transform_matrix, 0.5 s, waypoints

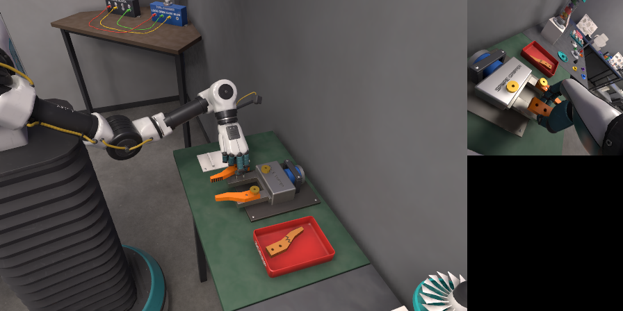R 539 -265 95, 0 0 -100, -15 -99 0, 22, tips 14 28 124, 23 65 125, 6 65 125, -10 43 55, -22 42 51. Base. Camera 180 -894 751, 37 67 -65, 88 -47 1
matrix: 0.988 -0.154 -0.004 0.539 -0.154 -0.988 -0.001 -0.265 -0.003 0.002 -1.000 0.095; gripper: 0.022; thumb: 0.014 0.028 0.124; index: 0.023 0.065 0.125; middle: 0.006 0.065 0.125; ring: -0.010 0.043 0.055; little: -0.022 0.042 0.051
base: 0.000 0.000 0.000

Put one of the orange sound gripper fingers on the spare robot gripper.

matrix: 0.987 -0.160 -0.004 0.540 -0.160 -0.987 -0.008 -0.266 -0.003 0.009 -1.000 0.086; gripper: 0.008; thumb: 0.018 0.054 0.114; index: 0.022 0.051 0.121; middle: 0.005 0.053 0.120; ring: -0.011 0.043 0.055; little: -0.021 0.042 0.051
